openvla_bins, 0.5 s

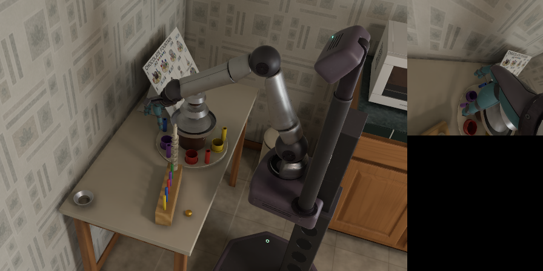R -197 -64 1760, -11 76 64, -56 -58 59, 92, tips 15 -7 125, 24 100 126, 7 100 126, -10 40 66, -22 39 60. Base. Camera 1398, 7 -74 -67

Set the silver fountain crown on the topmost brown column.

61 198 115 126 110 117 244 128 128 128 128 128 128 128 128 128 128 128 128 128 128 128 128 128 128
